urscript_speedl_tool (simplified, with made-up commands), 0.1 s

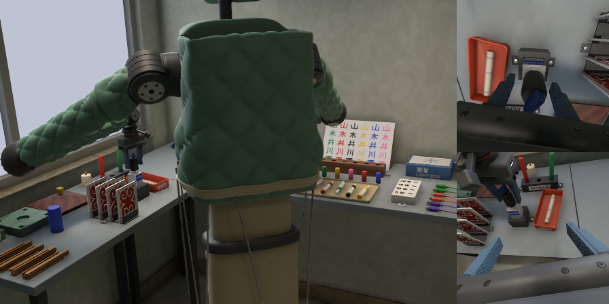R -229 539 2036, -73 65 20, 26 0 96, 110. L -422 621 2017, 0 100 0, -61 0 -79, 59. Base. Camera 771, -1 28 96, 100 5 0

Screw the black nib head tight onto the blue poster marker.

right: speedl(in_tool([0.000, 0.000, 0.000, 0.00, 0.00, 0.00]), a=5)
right: rq_move(1)
left: speedl(in_tool([0.004, -0.001, 0.007, 0.05, 0.04, -0.10]), a=5)
left: rq_move(210)
set_base([0.000, 0.000, 0.00])
